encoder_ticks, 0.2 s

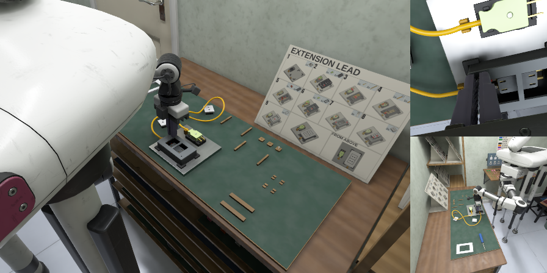R joints -64 89 83 133 -94 -96 134, 590 -10 66, 0 2 -100, -40 -92 -2, 4. Torso joints 553. Base. Camera -12 -348 636, 71 26 -65, 37 -93 2
1320,3064,2995,3561,982,953,3576,4,553,0,0,2048

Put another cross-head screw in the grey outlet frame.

1320,3063,2998,3561,986,954,3576,0,553,0,0,2048
